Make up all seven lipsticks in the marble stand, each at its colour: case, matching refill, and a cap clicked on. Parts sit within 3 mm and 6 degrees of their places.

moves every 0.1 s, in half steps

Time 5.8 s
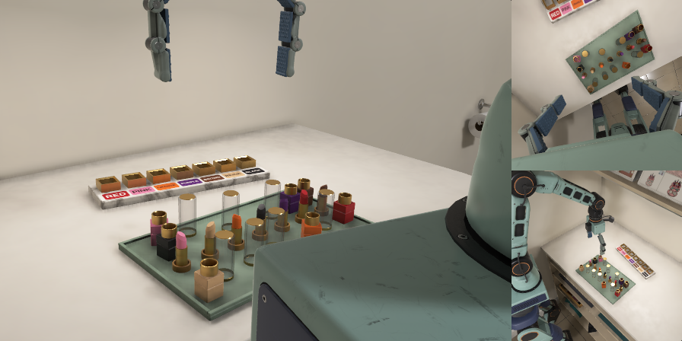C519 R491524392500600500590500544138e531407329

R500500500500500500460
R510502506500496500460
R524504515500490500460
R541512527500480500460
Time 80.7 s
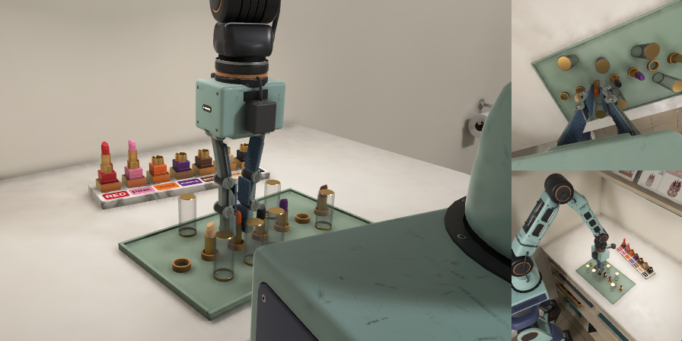C519 R495569399499600500580501560014e514425357

R490430514
R479422533
R466434553
R456454569
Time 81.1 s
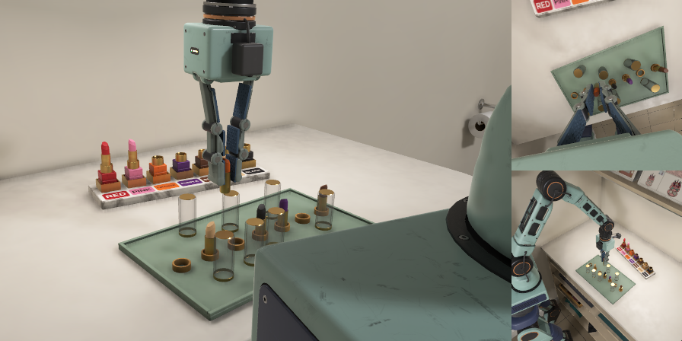C519 R489554407499600500580501560014e516421351

R448472580
R446484584
R446494584
R446498584
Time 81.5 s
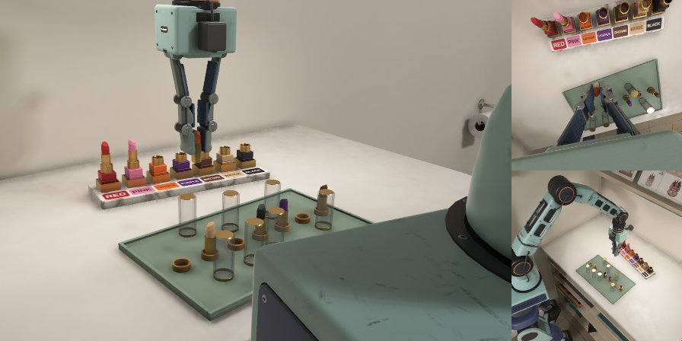C519 R477551425500600499580501560014e511429360

R444504586
R446510584
R446514584
R446518584
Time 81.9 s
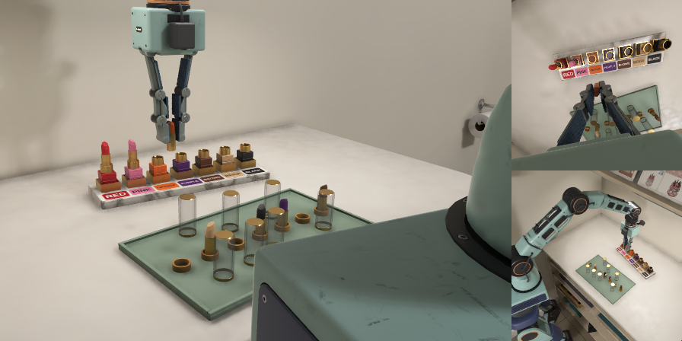C519 R466553443500600499580501560014e504445371

R456520569
R467520551
R479514533
R488512516
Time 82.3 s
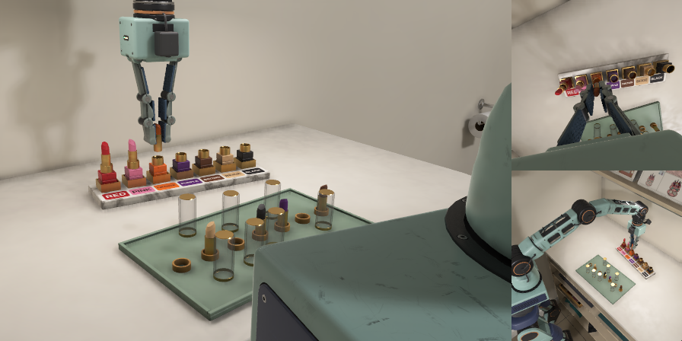C519 R459557453499600499580501560014e500462379

R496506506
hold
hold
hold
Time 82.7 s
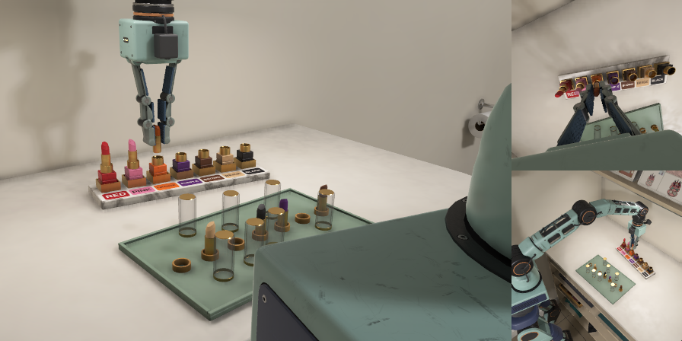C519 R459558453499600500580501560014e500463379

hold
R500504500
R500508500
R500512500
R500516500
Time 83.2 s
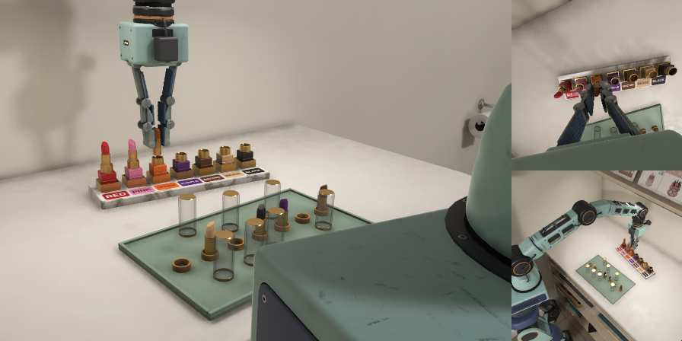C519 R459559453499600500580501560014e500464379

R500518500
R500516500
R500512500
R500508500
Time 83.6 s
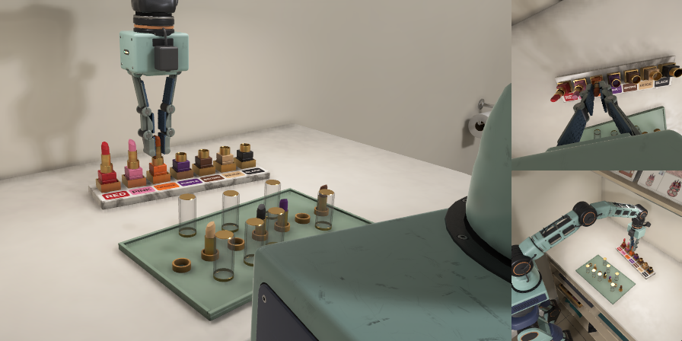C519 R459562453499600500580501560014e500465380

hold
hold
R500500500500500500507
hold
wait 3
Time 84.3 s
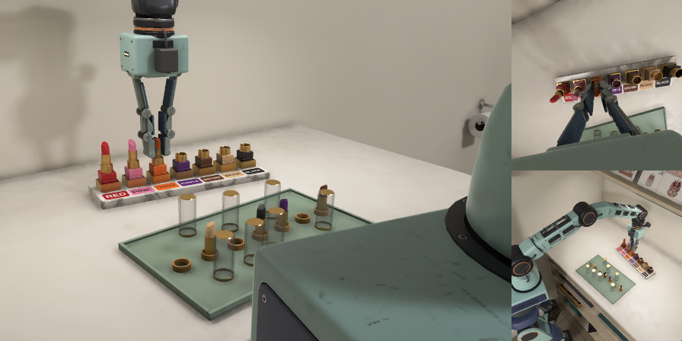C519 R459563453499600500580501560019e500466380

hold
R500496500
R500476500
R502452498
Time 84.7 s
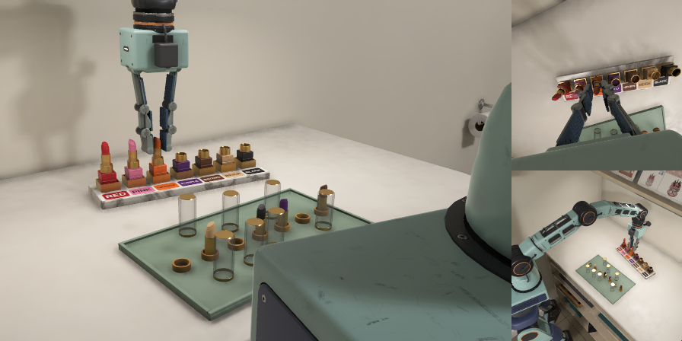C519 R459560453499600500580501560021e500465380

R512430492
R525424481
R549446463
R570480444
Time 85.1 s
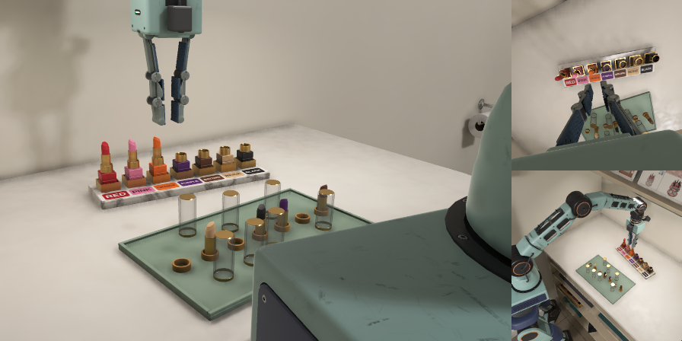C519 R467547447499600500580501560021e504450374

R580500438
R582508438
R580514438e529442463
R580518436e527452465
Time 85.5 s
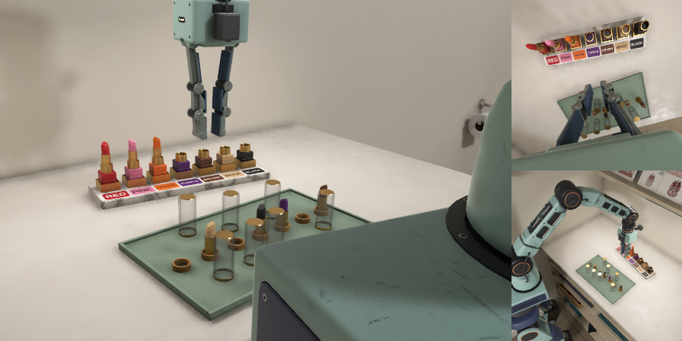C519 R485549434499600501580501560021e512433365

R578522436e531460471
R580524438498500498500
R578526440
R576530442
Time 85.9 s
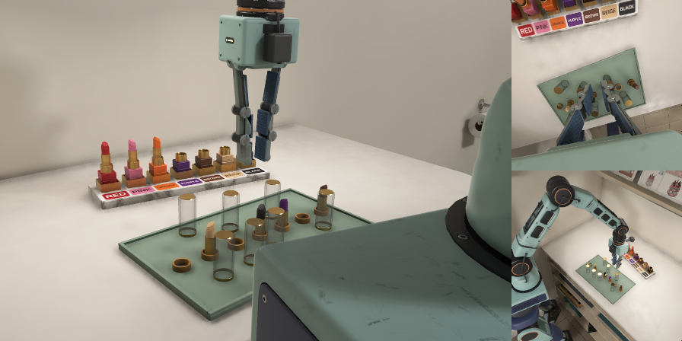C519 R502555420499600501580501560021e520425359

R563530450
R547526463
R529520477
R514512490
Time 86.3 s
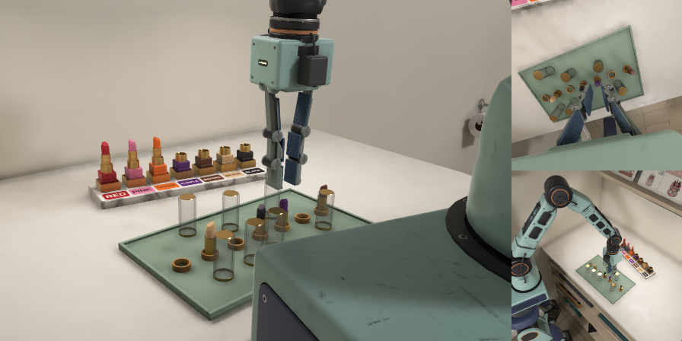C519 R511560413499600500580501560021e524422358

R504506498
hold
R500500500
hold
hold
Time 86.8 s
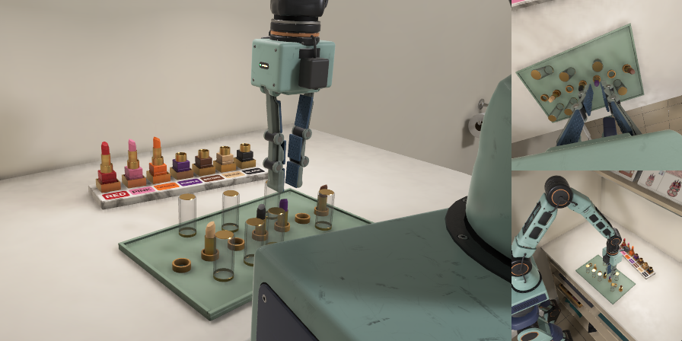C519 R511560413499600500580500560021e524423358

R500510500
R500524500
R500542500
R500550500
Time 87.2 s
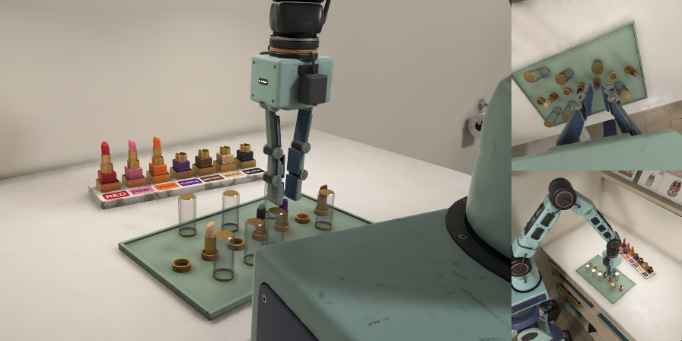C519 R511567413500600500580501560021e524425361

R500544500
R500532500
R500518500
hold
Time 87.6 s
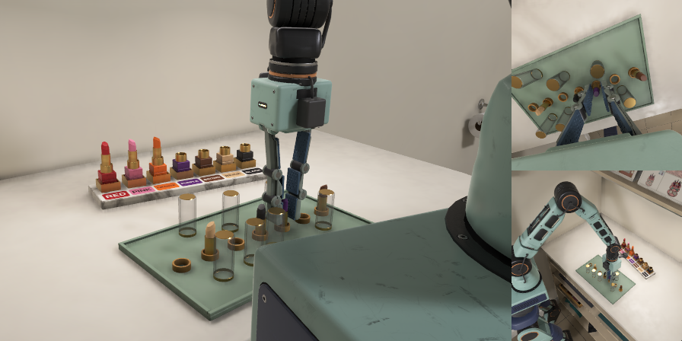C519 R512573413500600500580501560021e522429366

hold
R500500500500500500491
hold
hold
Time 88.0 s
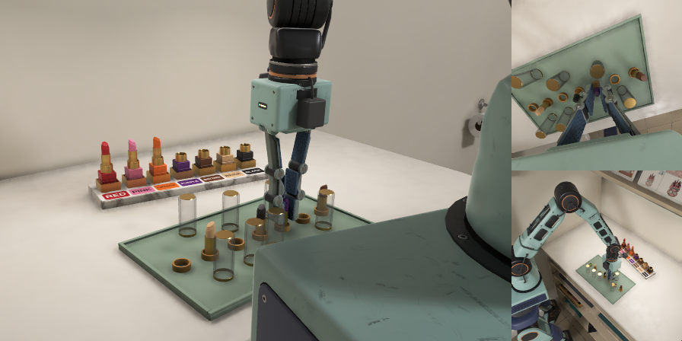C519 R512573413499600500580501560014e522429366

hold
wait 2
R498478500
R498452502
R494428506
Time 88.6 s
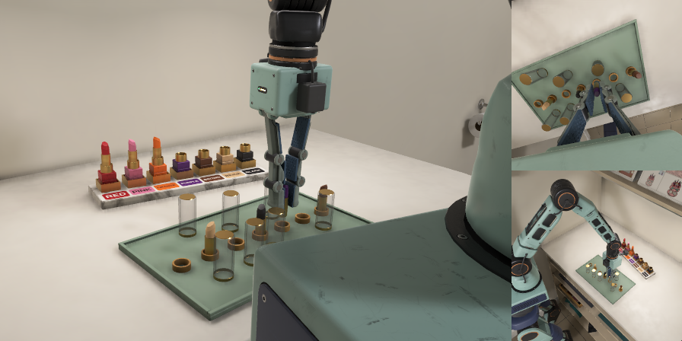C519 R511566413499600500580500560014e523427363

R484422516
R465438539
R446462560
R436480570
